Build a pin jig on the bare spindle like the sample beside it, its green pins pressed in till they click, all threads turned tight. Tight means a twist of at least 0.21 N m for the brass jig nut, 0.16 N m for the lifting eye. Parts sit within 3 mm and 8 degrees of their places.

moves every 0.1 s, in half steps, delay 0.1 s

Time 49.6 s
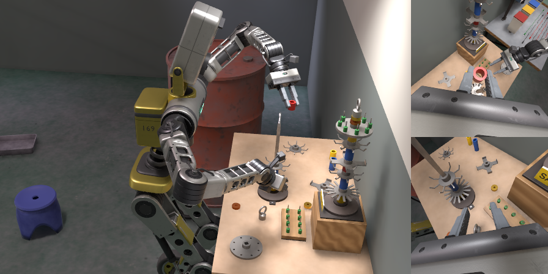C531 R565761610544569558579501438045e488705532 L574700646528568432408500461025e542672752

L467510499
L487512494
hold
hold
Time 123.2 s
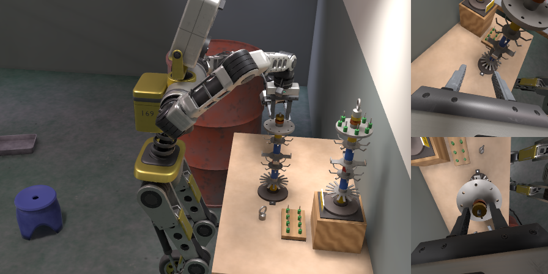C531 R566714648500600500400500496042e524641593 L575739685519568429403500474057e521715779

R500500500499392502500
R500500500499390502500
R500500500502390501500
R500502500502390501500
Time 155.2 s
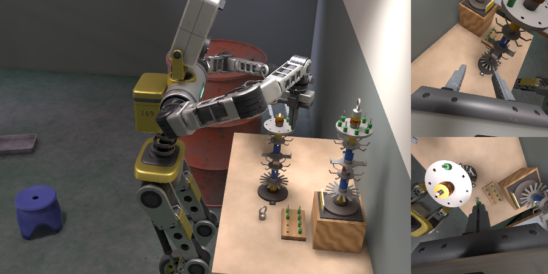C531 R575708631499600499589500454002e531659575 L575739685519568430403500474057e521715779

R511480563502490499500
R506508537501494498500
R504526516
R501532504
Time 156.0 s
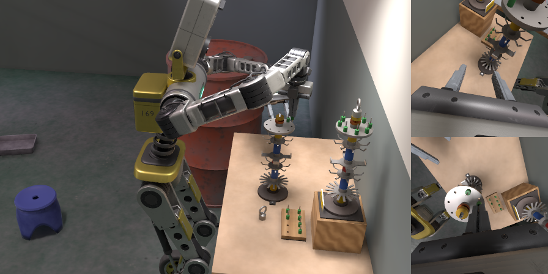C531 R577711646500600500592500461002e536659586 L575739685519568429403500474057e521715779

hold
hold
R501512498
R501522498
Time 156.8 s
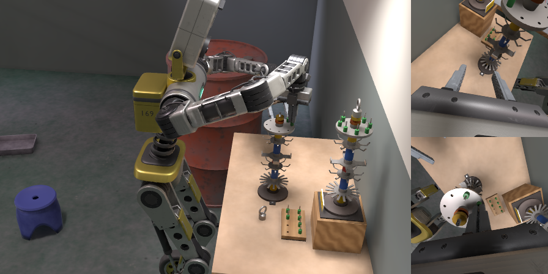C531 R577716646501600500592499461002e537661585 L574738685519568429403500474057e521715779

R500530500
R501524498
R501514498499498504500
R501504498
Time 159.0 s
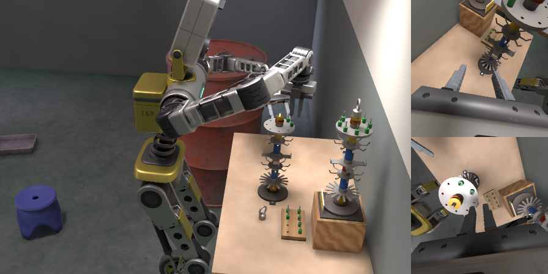C531 R579708637500600500592500461016e533658580 L575739685519568429403500474057e521715779

R497584432
R494588440500498500500
R494592448
R492598454e490538464
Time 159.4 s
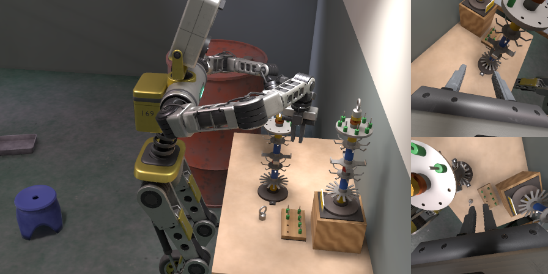C531 R578725621500600501593500463016e531667567 L575739685519568429403500474057e521715779

R491600460
R490600464
R492600464500502500500
R491600466
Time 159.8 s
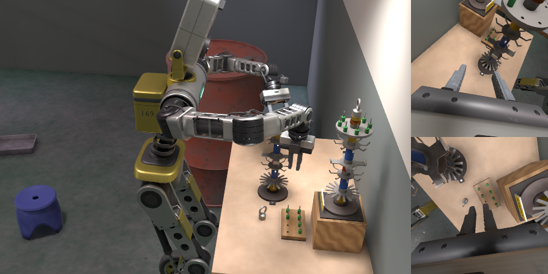C531 R576748612500600501593500463016e529677560 L575739685519568429403500474057e521715779

R490600468
R490598468498502499500e502540494
R495586476
R497564489500500500500
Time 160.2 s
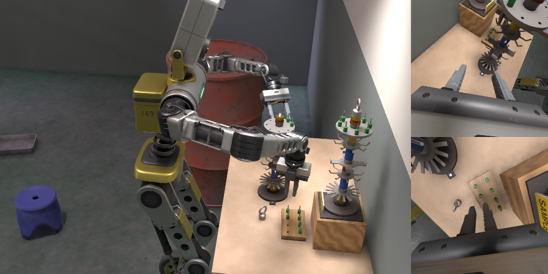C531 R574770605500600500592500461016e529687556 L575739685519568430403500474057e521715779

R499540496
R501516498
R500502500
hold
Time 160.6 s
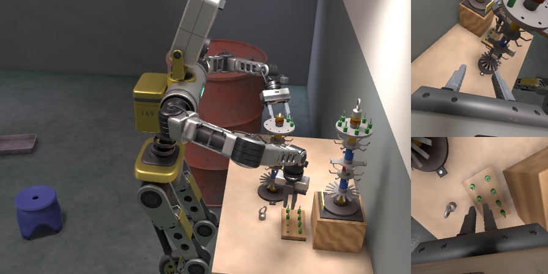C531 R574780603500600500592500461016e529692557 L575739685519568430403500474057e521715779

hold
R500512500
R500526500
R500534500
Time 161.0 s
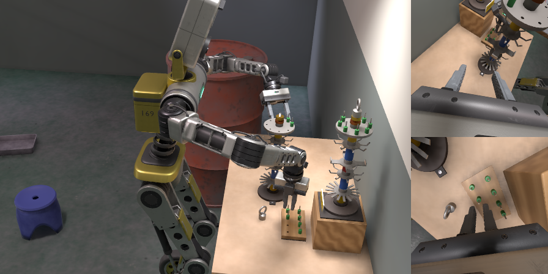C531 R574782603500600500592500462016e529692557 L575739685519568429403500474057e521715779

R500534500
R498530501
R500522500
R500512500
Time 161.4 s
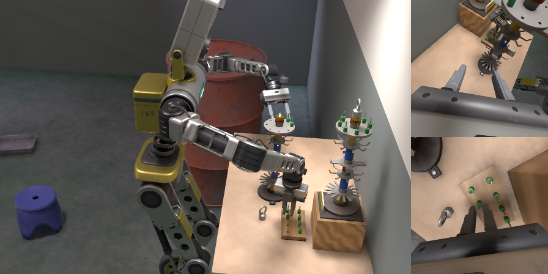C531 R574788603500600500592500461016e531696558 L575739685519568429403500474057e521715779

R500504500
hold
R500500500500500500484
hold
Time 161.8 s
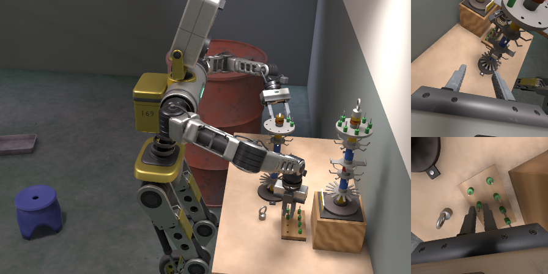C531 R574790603500600500592500461014e531697559 L575739685519568429403500474057e521715779

hold
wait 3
R500480500
R500460500
R500458500
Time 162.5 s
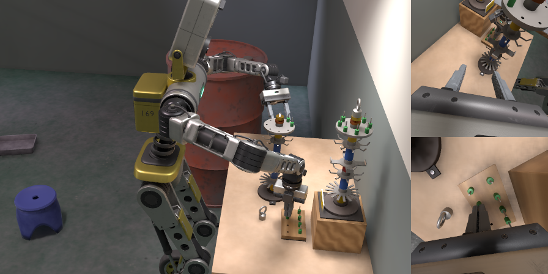C531 R574788603500600500592500462002e531696558 L575739685519568429403500474057e521715779

R500466500
R499462502
R501452504
R503430511e498458501
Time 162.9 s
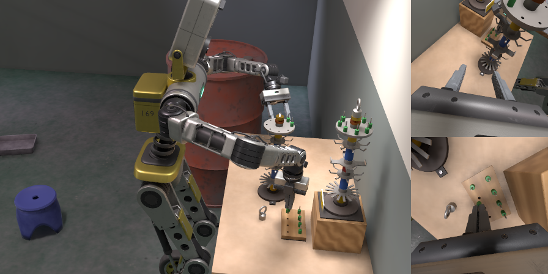C531 R574779603500600500592500461002e529692556 L575739685519568429403500474057e521715779

R506408516498500501500
R507398521
R506396523499498502500
R505396524499498502500
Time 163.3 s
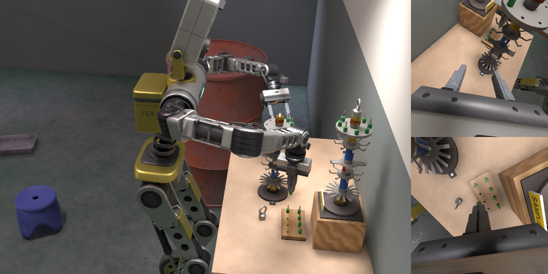C531 R575760606500600499592500461002e528682557 L575739685519568429403500474057e521716779

R505396524
R506398531498500501500
R503402538e507450533
R501406546
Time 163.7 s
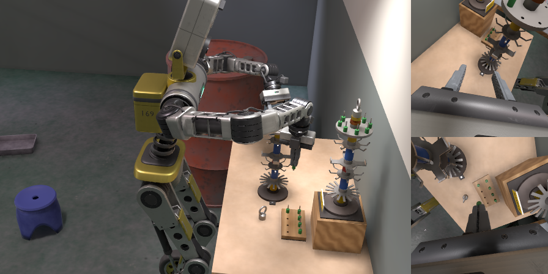C531 R576737612499600498593500462002e528672561 L575739685519568429403500474057e521716779

R499410554
R499414562502502501500
R497418568
R495424574501502498500
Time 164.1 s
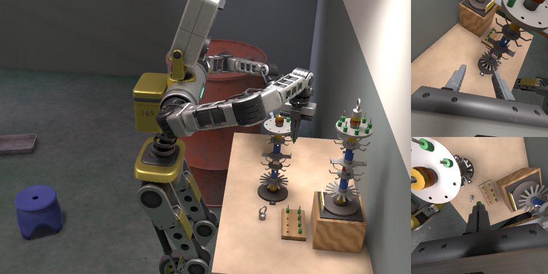C531 R576716624498600498592501462002e530662570 L575739685519568430403500474057e521715779

R494428577501502498500
R491432581502502499500
R487442582502502499500e503466570
R476478583e501476561
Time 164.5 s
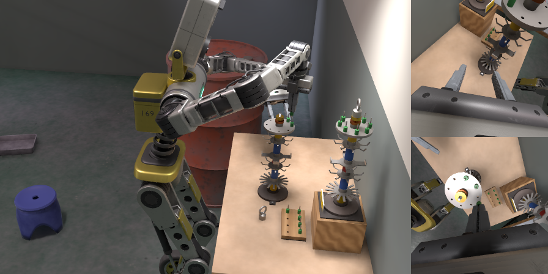C531 R574700641499600499592500460002e533655584 L575739685519568430403500474057e521715779

R465516579501498498500
R472534554
R484538527502498501500
R495538509
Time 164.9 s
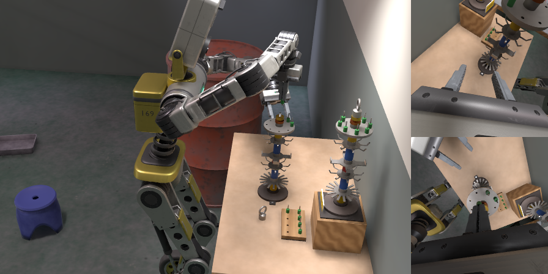C531 R568700657501600499592499461002e533652594 L575739685519568429403500474057e521715779

R499538502
R500540500
R501540498
R501526498
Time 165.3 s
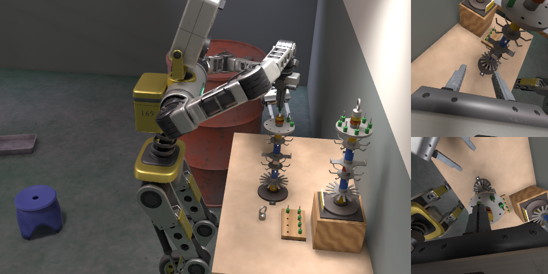C531 R567709659500600500592500461002e535655594 L575739685519568429403500474057e521715779

hold
R500502500
hold
R500502500
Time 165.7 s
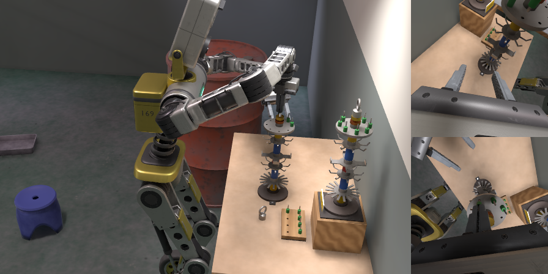C531 R567712658500600500592500461002e536656593 L575739685519568429403500474057e521715779

R500510500
R500520500
R500524500
R501524498
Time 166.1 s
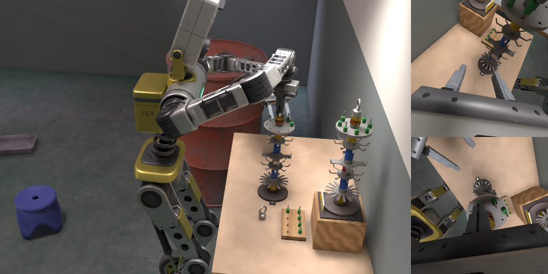C531 R568715658500600500592500461002e537657593 L575739685519568429403500474057e521715779

R501528498
R500534500
R500534500
R500526500
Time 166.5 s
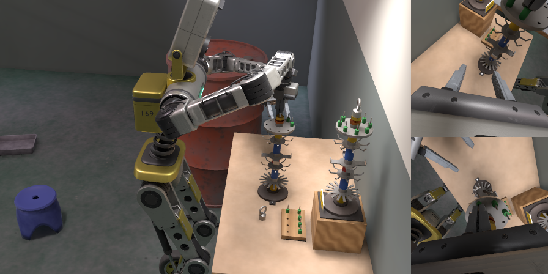C531 R568717658501600501592499461002e537659592 L574739685519568430403500474057e521715779

R500516500
R500504500
R500502500
hold
hold
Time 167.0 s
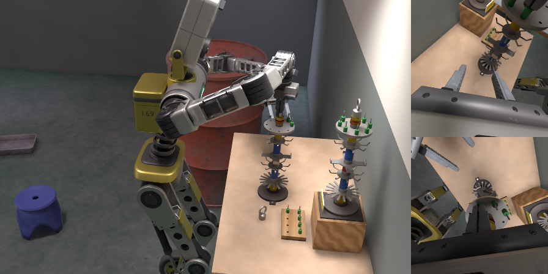C531 R568717658500600500592500461002e537659593 L575739685519568429403500474057e521716779

hold
R500502500500500500514
hold
hold
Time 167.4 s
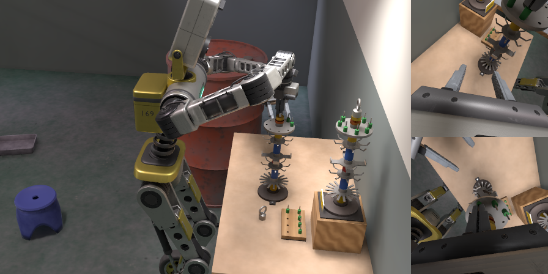C531 R568717658500600500592500461015e537659593 L575739685519568429403500474057e521715779

hold
R500496500
R500480500
R500462500
R500458500
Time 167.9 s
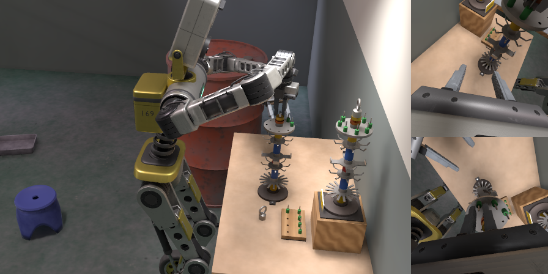C531 R568716658500600500592500461016e537658593 L575739685519568429403500474057e521715779

R501462498
R503466497
R510468488500502500500e489484501
R528470467501508498500
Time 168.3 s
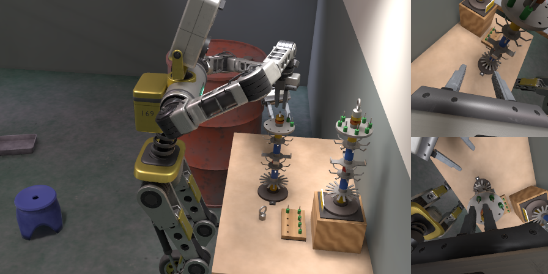C531 R568707658500600501592500461016e535655593 L575739685519568429403500474057e521715779

R546476442503514497500
R547498424502512499500
R535524414500508500500
R519544414
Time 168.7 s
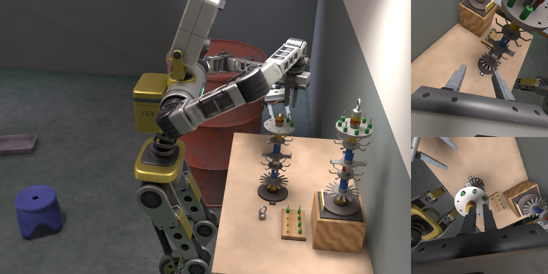C531 R576703647501600502589500454016e533655587 L575739685519568429403500474057e521716779

R507560419
R501568423498500501500
R500574429498498501500
R499582439e491532454
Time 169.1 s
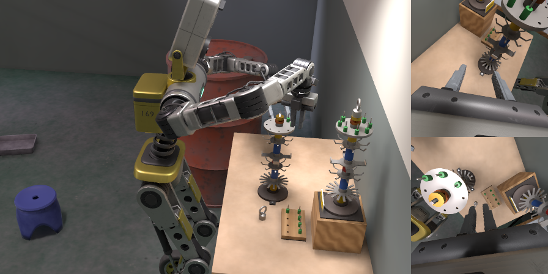C531 R579715628501600501588500453016e531661573 L575739685519568429403500474057e521716779

R498588449499498502500
R496592463499496502500
R495598476498496499500
R492600483498494499500
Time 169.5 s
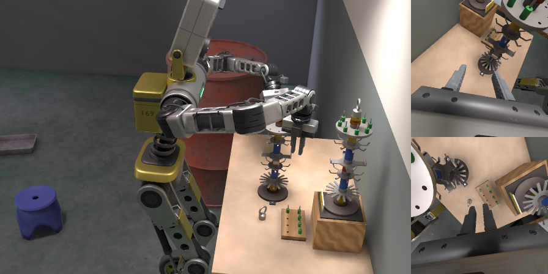C531 R578734617500600501589500455016e530670564 L575739685519568429403500474057e520715779

R491600487500494500500
R493600490500496500500e507540496
R493600490500496500500e512540503
R492598491500496500500
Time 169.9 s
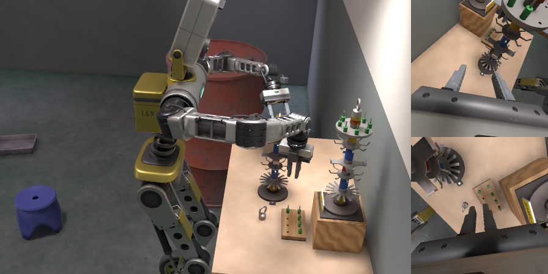C531 R576757614500600500591500458016e532680562 L575739685519568430403500474057e521715779

R494590492500496500500
R497572495
R498550499
R500526500
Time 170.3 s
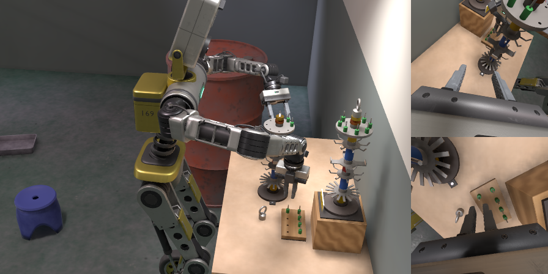C531 R575776612499600500592500461016e534689563 L575739685519568430403500474057e521715779

hold
hold
hold
hold
R498512499
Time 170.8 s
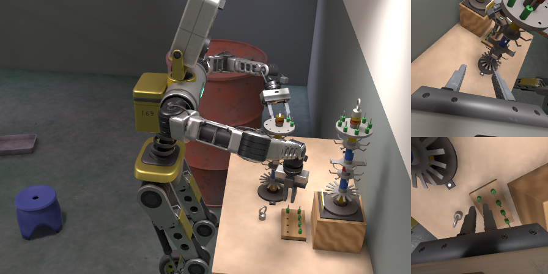C531 R575780612500600500592500461016e534691563 L575739685519568429403500474057e521715779

R498526499
R500534500
R500534500
R500530500
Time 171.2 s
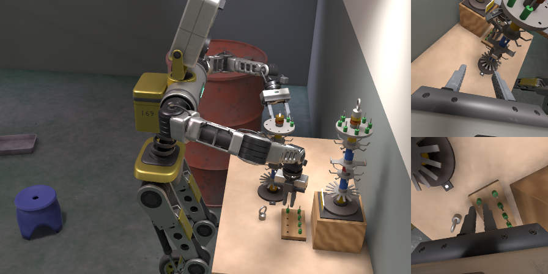C531 R575785612500600500592500461016e535694564 L575739685519568429403500474057e521715779

R500522500
R500512500
hold
R500500500
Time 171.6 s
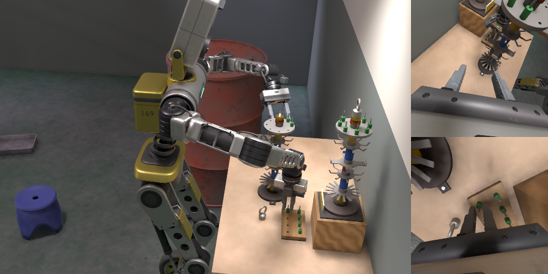C531 R575790612500600500592500461016e535697565 L575739685519568429403500474057e521715779

R500500500500498500484
hold
hold
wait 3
R500482500
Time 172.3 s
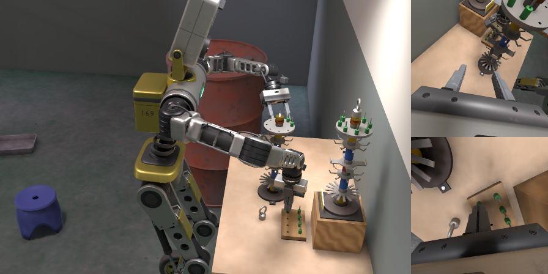C531 R575790612500600500592500462002e535697565 L575739685519568429403500474057e521715779

R500462500
R500458500
R500464500
R500464500
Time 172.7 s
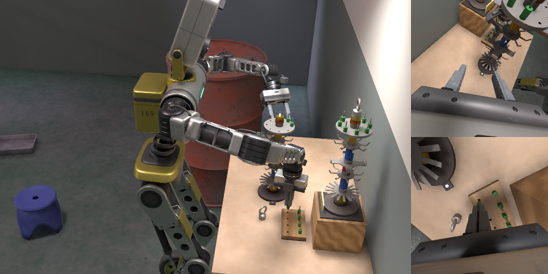C531 R575783612500600500592500462002e535693564 L575739685519568429403500474057e521715779

R499454502e497470497
R496432505500502500500e492458493
R497410510e488450492
R496400513499500502500
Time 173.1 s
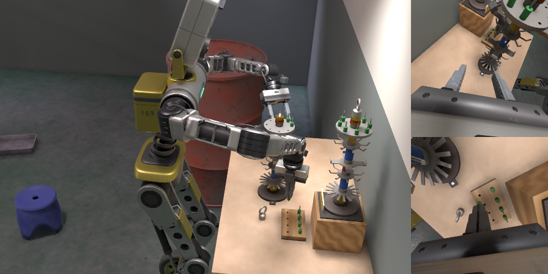C531 R575772612500600500592500461002e533687562 L575739685519568429403500474057e521715779

R496396513
R494398513499502502500
R494398513
R496398515498500501500
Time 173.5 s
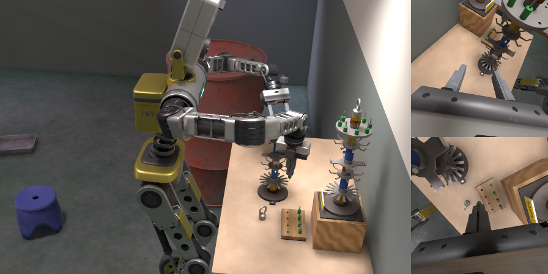C531 R574749615500600500592500460002e530676561 L575739685519568429403500474057e521716779

R496398520498500501500e493448519
R497400526
R494402534
R495406540
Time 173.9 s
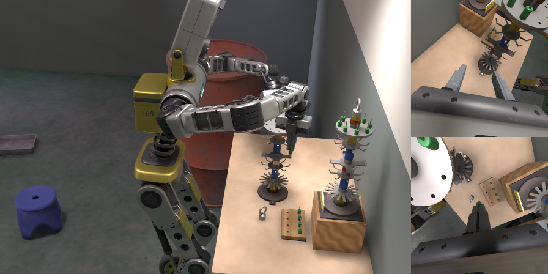C531 R573726620499600499592500460002e528665565 L575739685519568429403500474057e521715779

R496408549
R500418558502498499500
R503434561
R506470550e508480544
